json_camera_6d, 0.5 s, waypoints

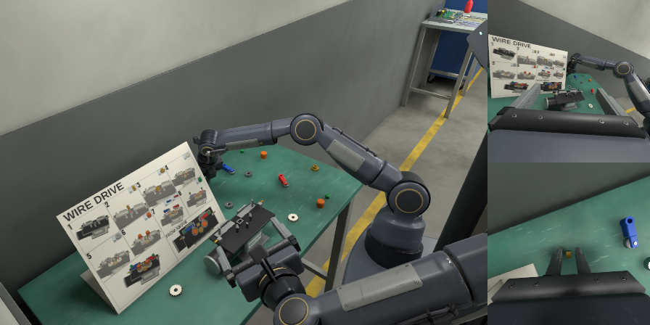R -148 70 1294, -18 60 78, 81 -36 46, 25. L 11 149 680, -33 -36 87, 88 -45 14, 110. Base. Camera 1664, -2 -81 -59
{"right": {"position": [-0.148, 0.070, 1.294], "rotation": [-0.553, -0.715, 0.427, 0.814, -0.357, 0.458], "gripper": 0.025}, "left": {"position": [0.011, 0.149, 0.680], "rotation": [-0.339, -0.819, -0.463, 0.883, -0.447, 0.145], "gripper": 0.110}, "base": [0.000, 0.000, 0.000]}

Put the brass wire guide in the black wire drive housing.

{"right": {"position": [-0.148, 0.073, 1.296], "rotation": [-0.554, -0.715, 0.427, 0.814, -0.358, 0.457], "gripper": 0.000}, "left": {"position": [0.011, 0.149, 0.680], "rotation": [-0.338, -0.819, -0.463, 0.883, -0.446, 0.145], "gripper": 0.110}, "base": [0.000, 0.000, 0.000]}
